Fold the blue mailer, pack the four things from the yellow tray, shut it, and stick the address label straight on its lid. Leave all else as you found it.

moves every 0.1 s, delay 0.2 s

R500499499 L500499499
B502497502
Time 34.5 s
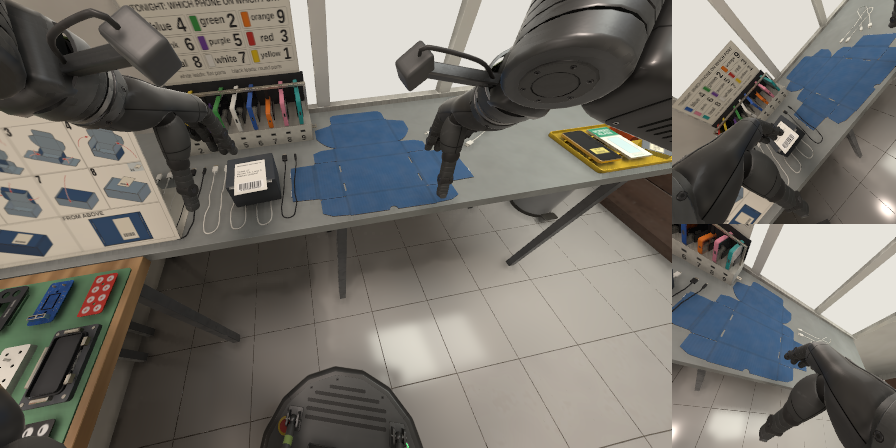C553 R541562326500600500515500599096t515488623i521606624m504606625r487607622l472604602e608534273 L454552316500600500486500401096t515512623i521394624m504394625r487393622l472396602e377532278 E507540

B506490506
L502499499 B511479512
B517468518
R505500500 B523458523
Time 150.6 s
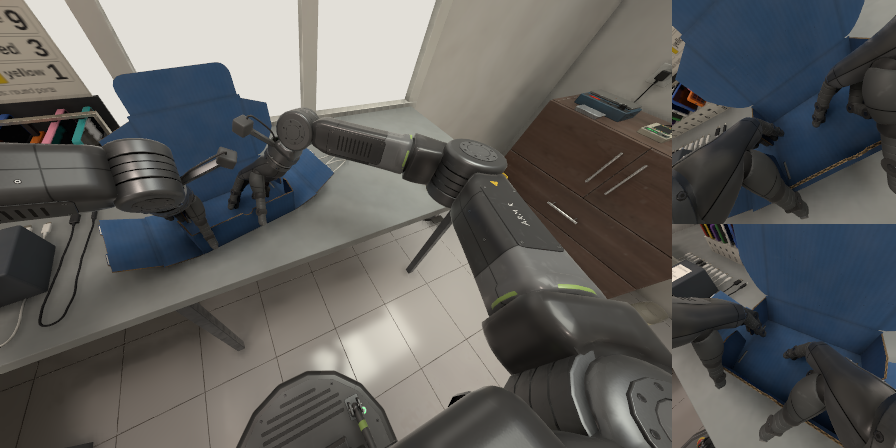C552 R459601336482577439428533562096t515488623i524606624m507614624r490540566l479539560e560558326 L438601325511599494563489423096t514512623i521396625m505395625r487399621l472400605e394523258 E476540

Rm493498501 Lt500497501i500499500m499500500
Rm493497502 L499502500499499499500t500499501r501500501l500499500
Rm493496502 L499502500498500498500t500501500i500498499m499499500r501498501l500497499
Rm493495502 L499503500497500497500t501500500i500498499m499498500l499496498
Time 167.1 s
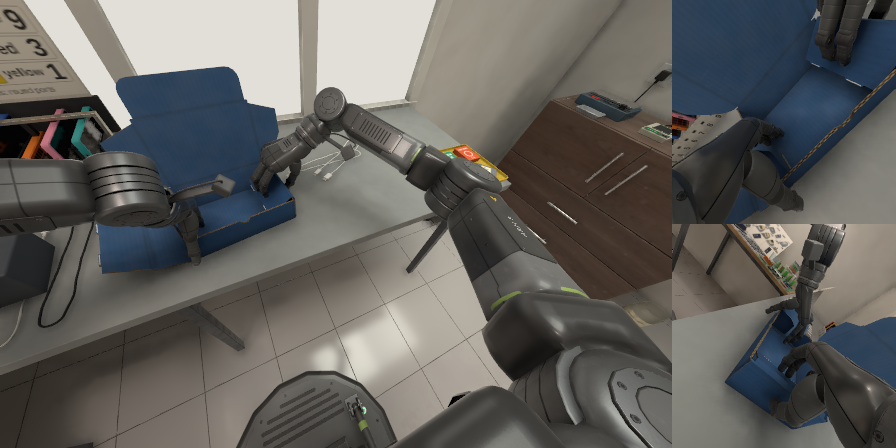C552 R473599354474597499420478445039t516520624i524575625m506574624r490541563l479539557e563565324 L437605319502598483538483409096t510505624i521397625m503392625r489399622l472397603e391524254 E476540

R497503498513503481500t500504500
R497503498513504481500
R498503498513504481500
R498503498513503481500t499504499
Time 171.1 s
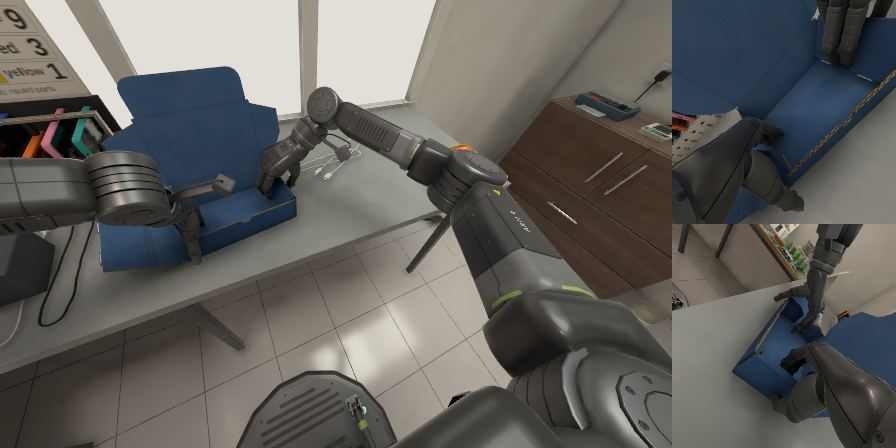C552 R475602356486599508417492445030t516527623i524572626m507571625r490541560l479540556e563562325 L437605319502599483538483409096t510506624i521397625m503391624r489399622l472397603e391524254 E476540

R498500498510503483500
R498498498510503484500i500498500
R498498497510503484500t500504499
R498497497510503485500i500499500m500498500
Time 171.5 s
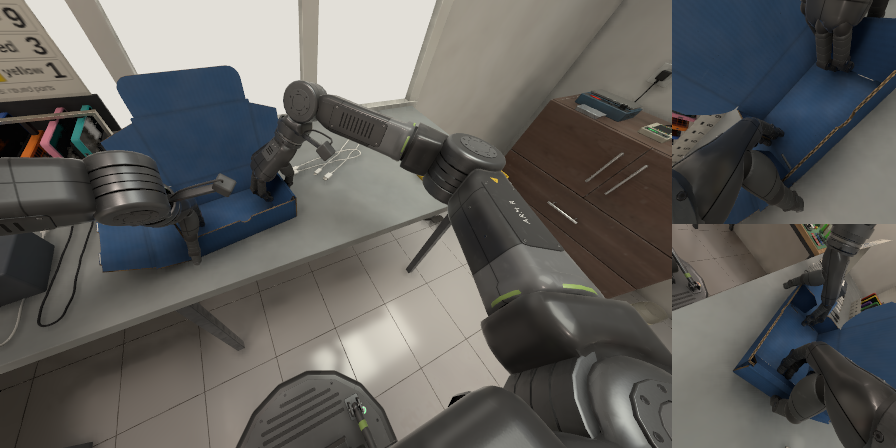C552 R474602355506598520416516449033t515524624i524572625m507572625r490541563l479540557e559556326 L437605319502599483538484409096t510506624i521397625m503392624r489400623l472397603e391524254 E476540

R499498498507502489500
Rt501508498m500497499
hold
Rt501511498i499496499m499495499r500500499
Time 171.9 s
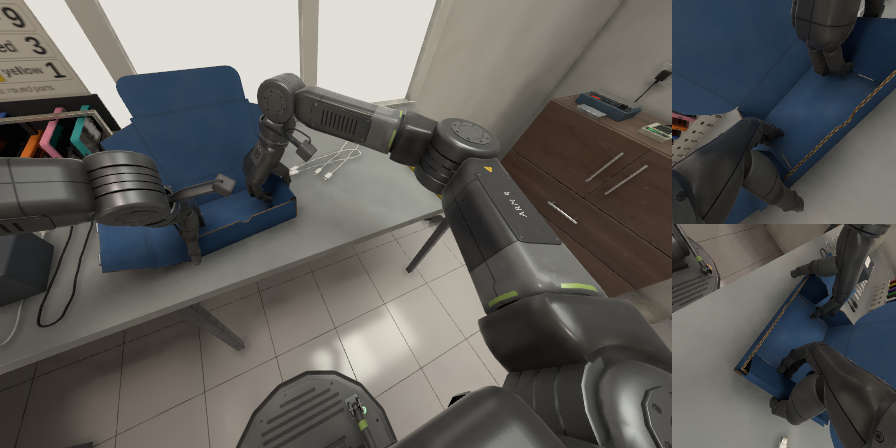C552 R474601354522593529418534453036t515522624i524573626m507573625r490541563l479540557e553550326 L437605318502599483538483409096t510506624i521397625m503392625r489400623l472397603e391523254 E476540

hold
Rt501512498i499494499m499493498l500500499
R501500501t501513497m500492498r500500499
R502499501500500501500t502514497i500493499
R503499501498500504500t502515497m500492498l500500499
R503499501496499506500e508503500
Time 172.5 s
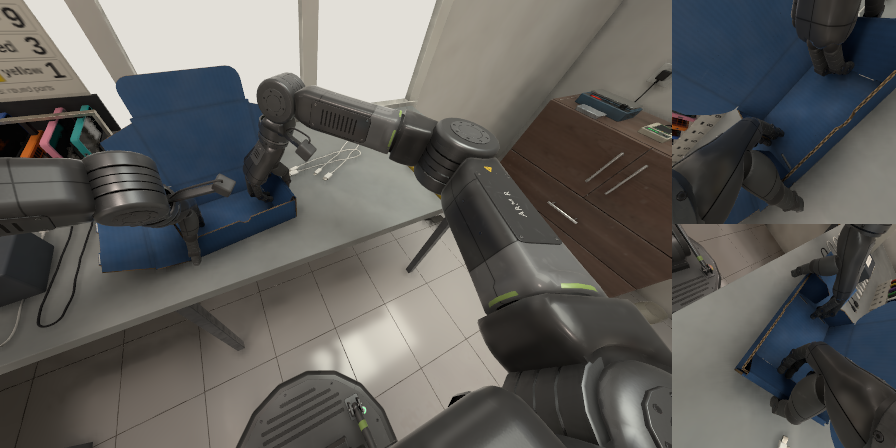C552 R474601354522593529418534453034t515524624i523573625m506573625r490541562l479540556e552550326 L437605318502599483538483409096t510506624i521397625m503391625r489400623l472397603e391523253 E476540

R503499501495498507500t501516496i499490498m499489497r500500499
R502498501495498508500t501517496i499489498m499488497
R503499501494499509500t501518495i499489498m500488497l500500499
R503499502494499509500t502519494i499490498r499501499
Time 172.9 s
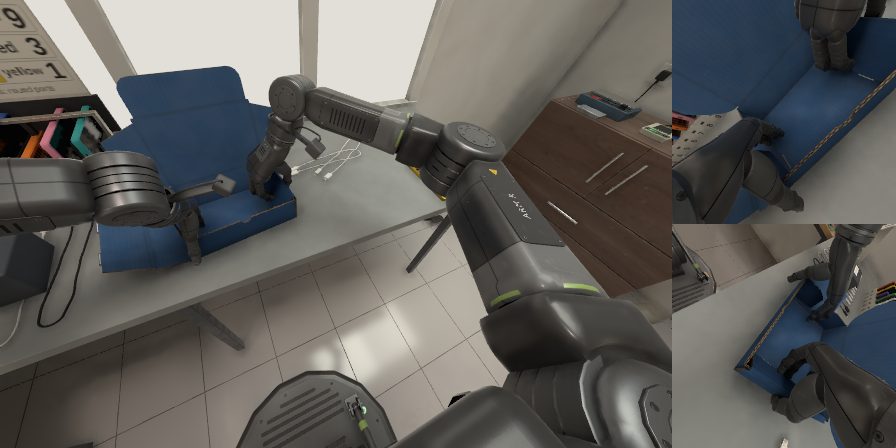C552 R474601355513596524417524450030t516527624i524571625m506571625r490541561l478540555e555552326 L437605318502599483538483409096t510506624i521397625m503391625r489400623l472397603e391523253 E476540

R503500502494499509500t502521494i499490498m500489497
R503500501494498509500t502521493i499489497m500488496r500501499l501501499
R503500501494498509500t502521493i499488497m499487496
R503500501493498510500t502522492i498487496m499487495r500500499
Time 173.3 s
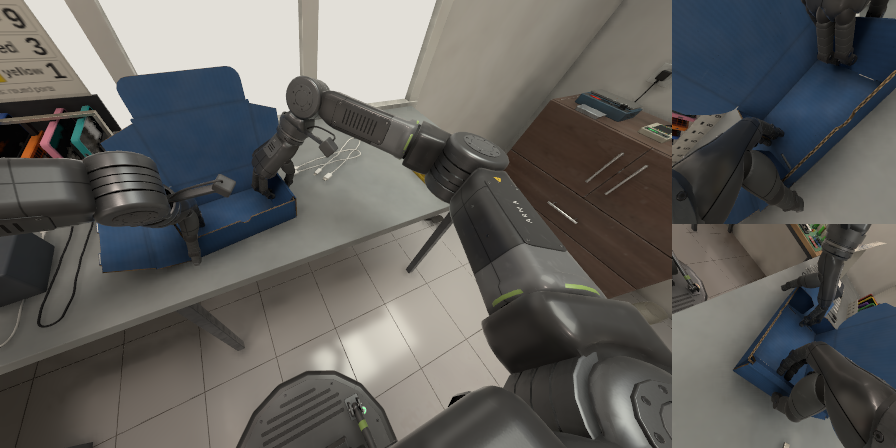C552 R475600355501599517415510448024t516530623i524569625m506569625r490542560l478540554e559555326 L437605318502599483538483409096t510506624i521397625m503391625r489400623l472397603e391523254 E476540

R503500502492498511500
R503501502492498511500t502523491i498486496m500486495
R502502501493498511500
R502505500495499508500t502524491i499485496m500486495r500501499l500500499
